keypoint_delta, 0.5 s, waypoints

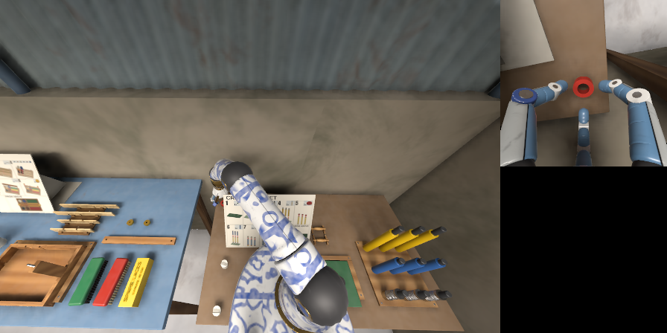R -160 876 507, 0 100 0, -75 0 66, 54, tips 0 -36 147, 30 17 147, -30 18 147. Base. Camera 916, 0 75 66, 100 0 0

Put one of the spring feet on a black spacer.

R501524499485501513514501488t500509500i491495500m509495500 B500500500
